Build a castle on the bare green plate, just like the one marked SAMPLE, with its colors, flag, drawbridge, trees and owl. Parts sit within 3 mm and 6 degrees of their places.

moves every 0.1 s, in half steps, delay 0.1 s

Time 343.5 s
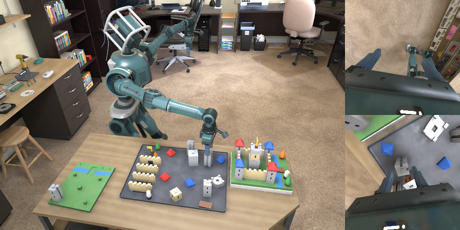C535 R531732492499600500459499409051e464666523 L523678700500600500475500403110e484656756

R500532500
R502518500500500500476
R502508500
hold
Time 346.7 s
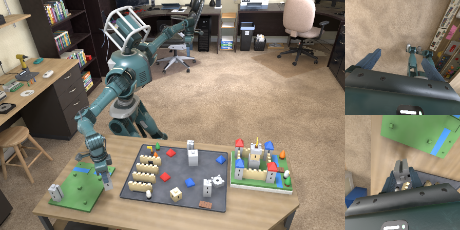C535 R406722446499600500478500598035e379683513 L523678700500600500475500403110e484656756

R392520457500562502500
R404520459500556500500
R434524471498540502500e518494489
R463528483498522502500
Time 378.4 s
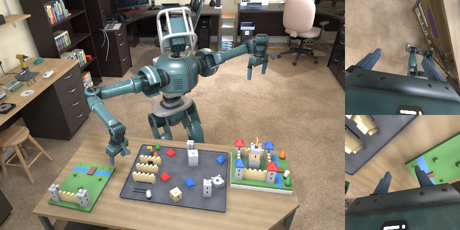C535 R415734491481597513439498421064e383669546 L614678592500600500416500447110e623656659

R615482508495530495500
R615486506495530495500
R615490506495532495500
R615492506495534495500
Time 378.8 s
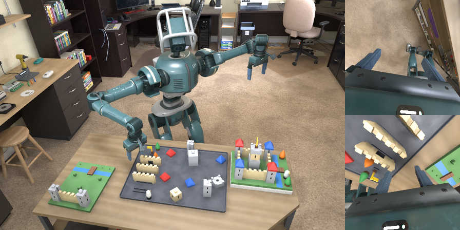C535 R440731492488599512423498436064e389672536 L614678592500600500416500447110e623656659

R615490508493532495500e549510444
R615490506493532495500e556504443
R615490506493532497500
R615492506493532497500
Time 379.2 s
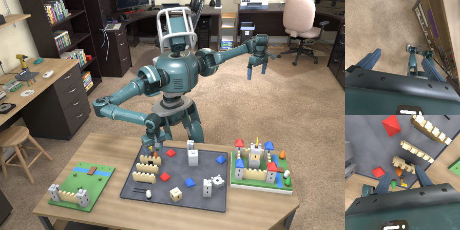C535 R464729494494599509410498456064e400674524 L614678592500600500415500447110e623655659

R615490506493532497500
R615490504493532497500
R615492504492532499500
R613496505490532498500e591500460
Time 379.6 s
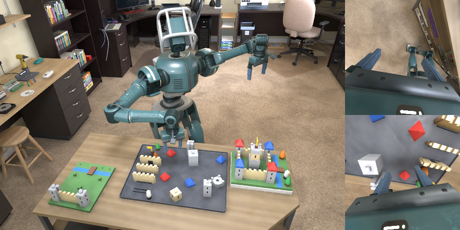C535 R489727495497600505402498478064e416676513 L614678592500600500416500447110e623656659

R607498506490530498500
R585506504494524499500
R558514503496516499500
R529514499
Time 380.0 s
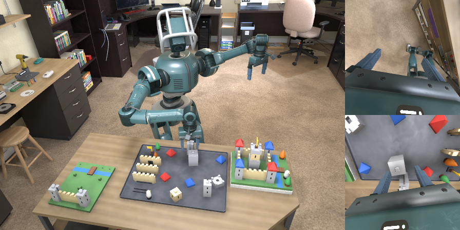C535 R509728496498600500400498498064e435677506 L614678592500600500416500447110e623656659

R508506500498504498500
R500500500
R500498500500500500500
R500500500
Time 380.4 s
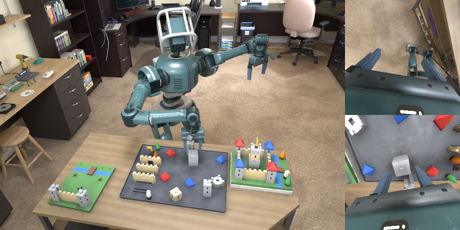C535 R511729496499600499400499501064e438678505 L614678592500600500415500447110e623656659

R500502500
R500520502500500498500
R501540504501502496500
R503552505
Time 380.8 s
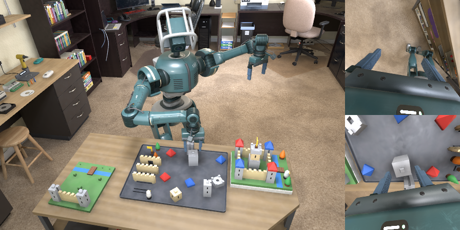C535 R511732496499600500400499501064e438678505 L614678592500600500416500447110e623656659

R502550500500502500494
R500538500
R500522500500500500476
R500508500
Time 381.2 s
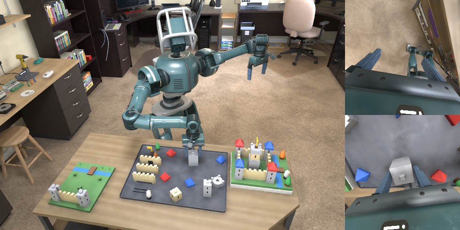C535 R511741496499600500400499502054e438682506 L614678592500600500416500447110e623656659

hold
hold
R500500500
R496480499
R488456498500498500500
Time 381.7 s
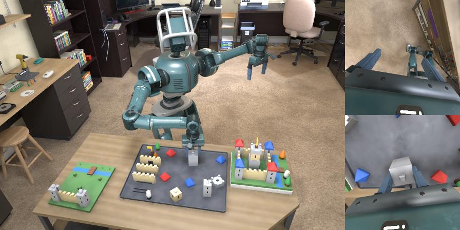C535 R511741496500600500400500502050e438683506 L614678592500600500416500447110e623656659

R458444488500488500500
R424448480500478500500
R397450472502472500500
R383450472502470500500
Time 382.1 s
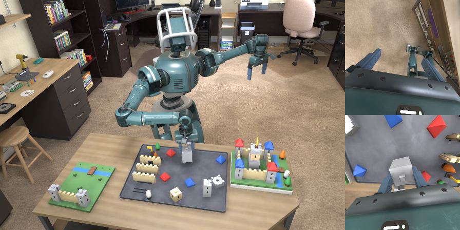C535 R500730493500600499400500491050e430679507 L614678592500600500416500447110e623656659

R380452469500470500500
R380458469500468500500
R376474468500466502500
R372490466500466502500
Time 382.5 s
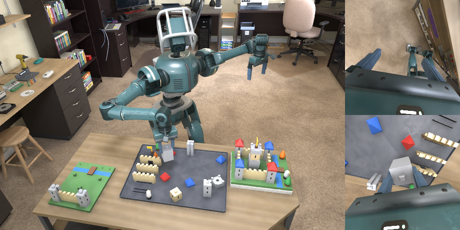C535 R475721487500600500405500469050e410674516 L614678592500600500416500447110e623656659

R370500465500466500500
R372500466500466500500
R372500466500464500500
R370500465500464502500
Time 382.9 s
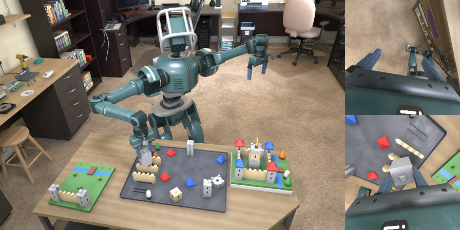C535 R448720480500600500416500446050e395672529 L614678592500600500416500447110e623656659

R370502465500464502500
R372506466498466500500
R372512466498466500500
R372514466498464502500
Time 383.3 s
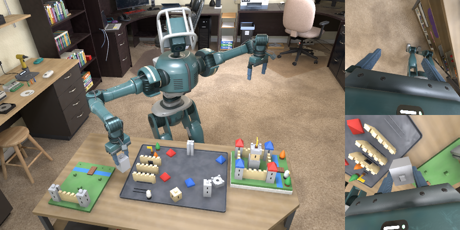C535 R420721472500600500432500427050e388670538 L614678592500600500416500447110e623656659

R372516466500464502500
R372518466500466502500
R372518466500466502500
R376518466498466502500
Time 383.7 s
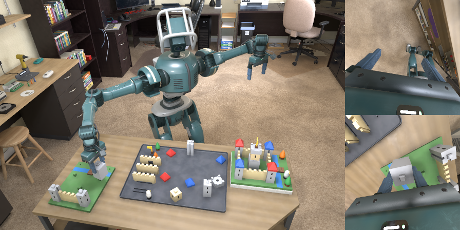C535 R393724466499600500452500412050e386670540 L614678592500600500416500447110e623656659

R388518467498468502500
R406520472498472502500
R441528481500482502500
R474534489500492502500
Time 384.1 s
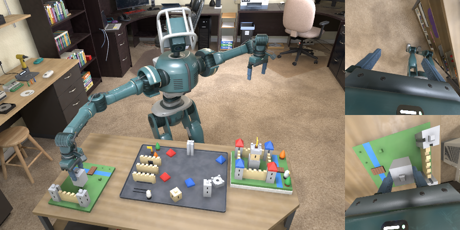C535 R370728460499600499472499404050e392672533 L614678592500600500416500447110e623656659

R493526495
hold
hold
hold
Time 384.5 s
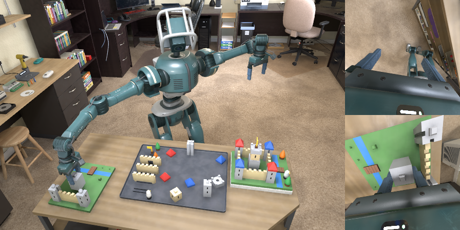C535 R368732459498600499473499404050e394674530 L614678592500600500416500447110e623656659

hold
hold
R502500500
R502502500
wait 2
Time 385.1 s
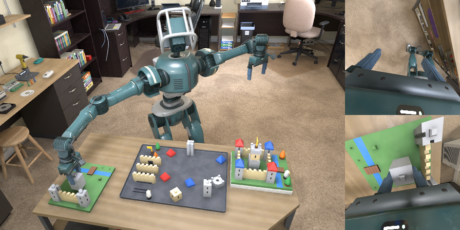C535 R368732459498600499473499404050e394674530 L614678592500600500416500447110e623656659

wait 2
R500504500
R500508502500500498500
R500510502
R500510502
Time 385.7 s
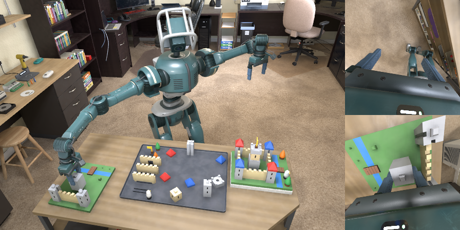C535 R368733459499600500473499404050e394674530 L614678592500600500416500447110e623656659

R502512500
R500512500
R500512500
R500510500
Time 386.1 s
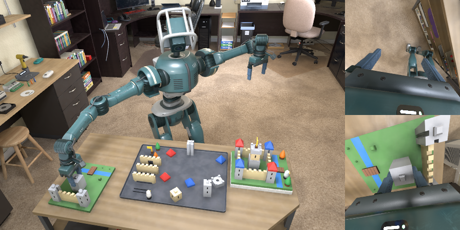C535 R368736459499600500473499404050e395675530 L614678592500600500416500447110e623656659

R500510500
R500512500
hold
R500506500
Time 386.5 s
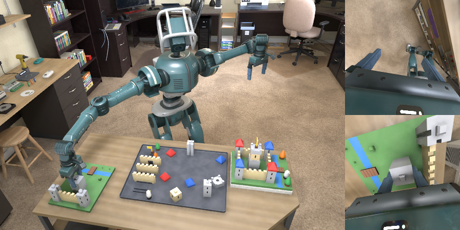C535 R368738459499600499473499404050e395675529 L614678592500600500416500447110e623656659

hold
hold
R500502500500500500500
hold
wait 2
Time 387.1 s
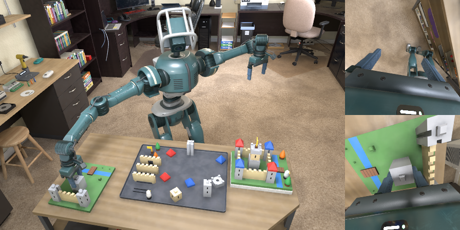C535 R368738459499600500474499404050e395675529 L614678592500600500416500447110e623656659

R500500500
hold
hold
hold
R500500500500500500510
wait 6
R500480500
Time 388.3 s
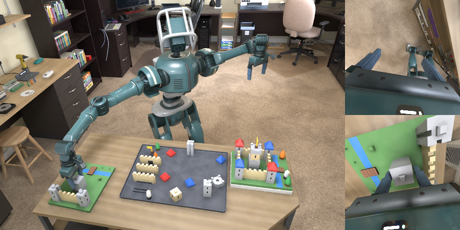C535 R368738459499600500473499404060e395675529 L614678592500600500416500447110e623656659

R502456500500498500500
R522450500500492500500
R549464497502484502500
R585482492503472505500
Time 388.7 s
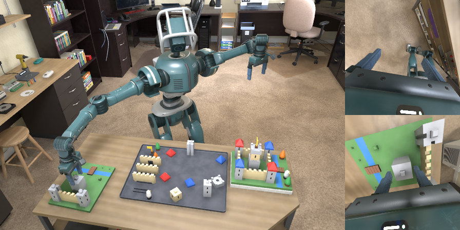C535 R370731459499600499476499403060e393673531 L614678592500600500416500447110e623656659

R614492489503464507491
R632498489500458508500
R634498489500456508500
R634498489501456506500
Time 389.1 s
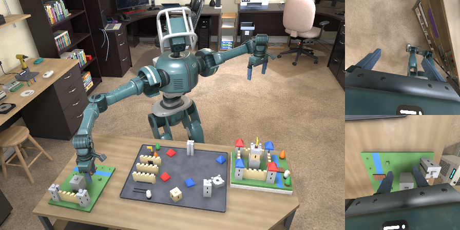C535 R392728457494600500500500400051e393673532 L614678592500600500416500447110e623656659

R634498489499456506500
R635498487499456508500
R637496487497456507500
R635496487497458506500
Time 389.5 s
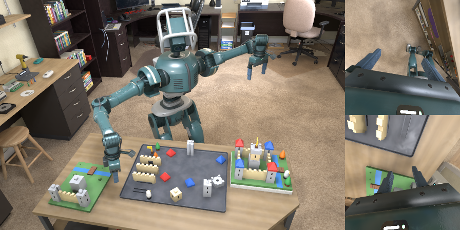C535 R421728455489599497532501405051e399675525 L614678592500600500416500447110e623656659

R635496487497458506500e562510453
R635498485497456507500e570506452
R637498485495456507500
R637498485493456505500
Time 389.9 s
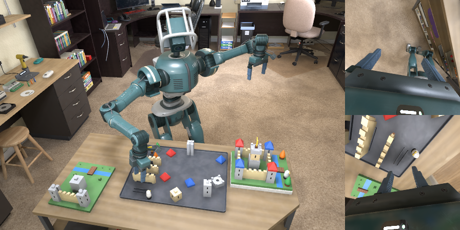C535 R449728452486599491560501420051e412678515 L614678592500600500416500447110e623656659

R637496485493456503500
R637496485493458505500
R637498485493458505500
R639498486493456503500
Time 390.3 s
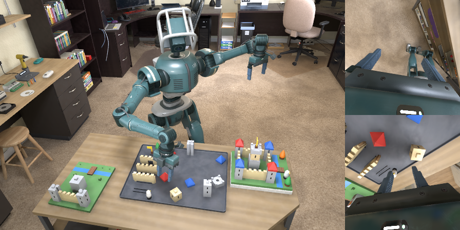C535 R478727448487597482582501443051e430679507 L614678592500600500416500447110e623656659

R637496485491456502500
R633498487491458502500
R627498487492460500500
R600502490494468501500
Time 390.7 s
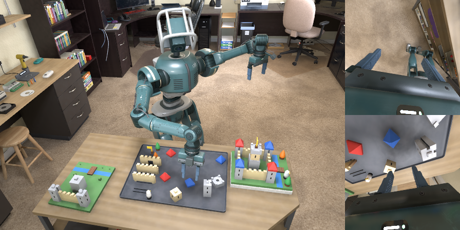C535 R507727445491596474596501471051e453678504 L614678592500600500416500447110e623656659

R569504493496478499500
R536504495496490499500
hold
hold
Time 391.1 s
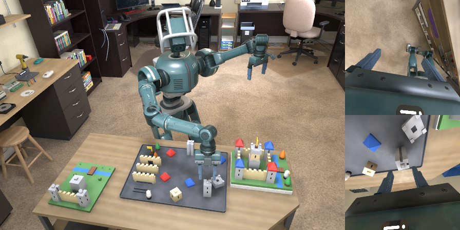C535 R523728444496595470599501488051e466678505 L614678592500600500416500447110e623656659

hold
hold
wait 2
R498498500
hold
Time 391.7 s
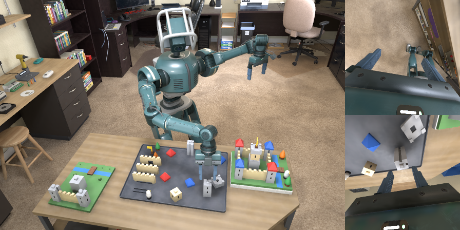C535 R523728444496595469599500488051e466678505 L614678592500600500416500447110e623656659

hold
hold
R500520500
R502540498
R502550498
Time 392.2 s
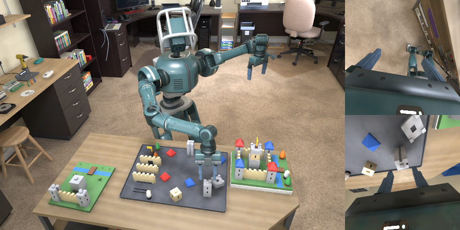C535 R523728444496595469599500488051e466678505 L614678592500600500416500447110e623656659

R502546498500500500494
R502532500
R500518502500500500477
R500508500
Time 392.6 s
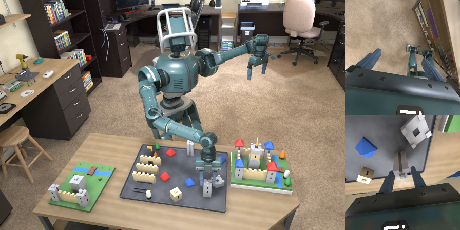C535 R524738443496595469599500488045e467682506 L614678592500600500416500447110e623656659

hold
hold
R500500500
R496478501
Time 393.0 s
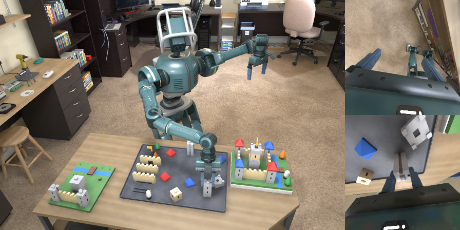C535 R524738443496595469599500488036e467683506 L614678592500600500416500447110e623656659

R485452503500504500500
R458432508500512498500
R426432514500522500500
R401444520502528500500
